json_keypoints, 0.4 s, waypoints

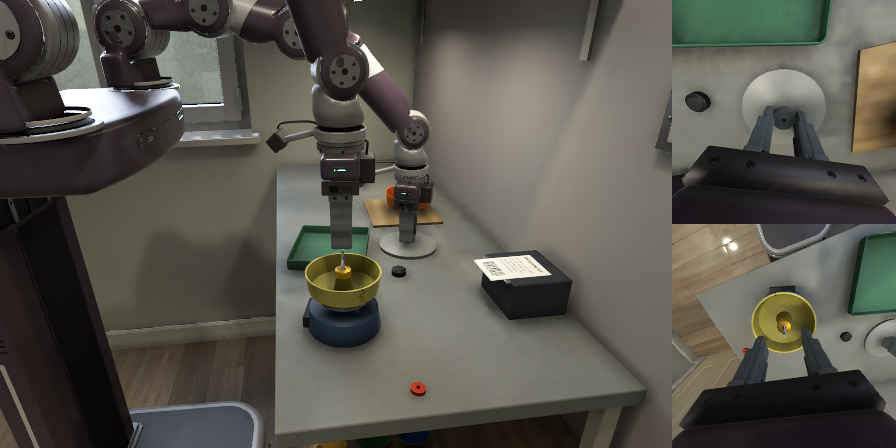R 413 -152 168, 0 0 -100, 12 99 0, 48. L 578 108 32, 1 0 -100, 40 92 0, 30. Base. Camera 362 -721 437, 7 91 -41, 100 -8 -2
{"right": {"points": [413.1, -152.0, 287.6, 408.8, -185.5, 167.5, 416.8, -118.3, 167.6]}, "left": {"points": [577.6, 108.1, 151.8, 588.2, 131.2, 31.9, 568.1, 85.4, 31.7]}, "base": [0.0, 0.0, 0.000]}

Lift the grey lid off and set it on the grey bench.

{"right": {"points": [413.3, -151.9, 287.5, 408.9, -185.4, 167.5, 416.9, -118.2, 167.5]}, "left": {"points": [578.6, 107.8, 150.7, 594.1, 142.4, 30.8, 564.0, 73.8, 30.6]}}
